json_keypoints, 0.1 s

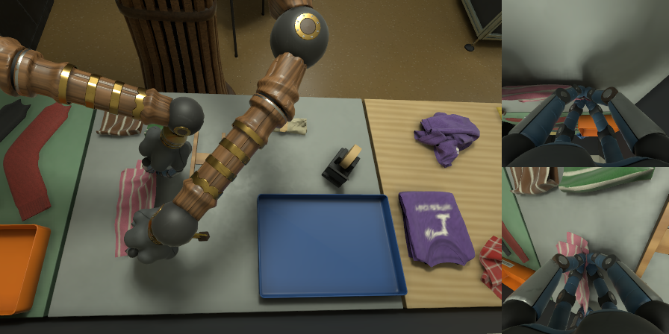R 593 39 52, 5 -43 -90, 71 65 -27, 2, tips 0 -10 180, 13 2 182, 1 12 180, -10 -2 183. L 802 37 49, 0 -44 -90, 71 63 -31, 1, tips 0 8 179, 11 0 181, -3 -12 182, -13 -4 181. Base. Camera 890 266 800, -37 7 -93, 1 100 7
{"right": {"points": [586.5, 91.3, 159.7, 584.7, 32.3, 54.7, 600.6, 46.7, 48.7], "thumb": [0.0, -10.3, 180.1], "index": [13.1, 2.3, 181.7], "middle": [0.7, 11.6, 180.4], "ring": [-10.0, -2.2, 182.9]}, "left": {"points": [802.7, 90.6, 156.6, 809.8, 43.9, 45.8, 795.1, 31.0, 52.3], "thumb": [0.0, 8.4, 179.1], "index": [10.7, 0.3, 181.0], "middle": [-2.8, -11.8, 182.1], "ring": [-13.3, -3.7, 180.5]}, "base": [0.0, 0.0, 0.000]}

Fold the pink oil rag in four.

{"right": {"points": [586.3, 99.1, 152.9, 585.7, 41.1, 47.4, 600.0, 54.1, 42.0], "thumb": [0.0, 17.5, 161.1], "index": [-28.3, -0.4, 150.5], "middle": [0.1, -26.9, 151.4], "ring": [32.7, 0.0, 151.3]}, "left": {"points": [803.1, 98.8, 149.6, 810.0, 52.0, 38.9, 795.7, 39.4, 45.1], "thumb": [0.0, -16.6, 162.0], "index": [-29.2, 0.3, 150.7], "middle": [-0.3, 29.3, 150.1], "ring": [26.0, 0.0, 152.1]}}
